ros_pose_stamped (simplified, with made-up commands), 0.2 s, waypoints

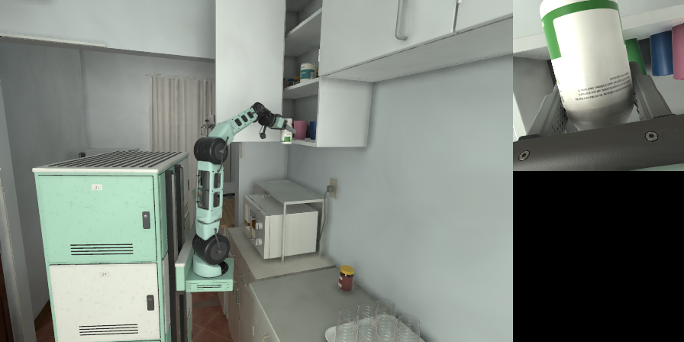R 595 219 841, 83 41 -37, -44 90 1, 53. Camera 317 -1113 860, 8 98 -17, 100 -8 2
pose: {position: {x: 0.5949, y: 0.2194, z: 0.8414}, orientation: {x: -0.185, y: 0.808, z: 0.129, w: 0.544}}
gripper: {position: 0.0534}

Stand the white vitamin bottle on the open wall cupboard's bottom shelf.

pose: {position: {x: 0.5947, y: 0.2197, z: 0.8605}, orientation: {x: -0.189, y: 0.807, z: 0.131, w: 0.544}}
gripper: {position: 0.0488}
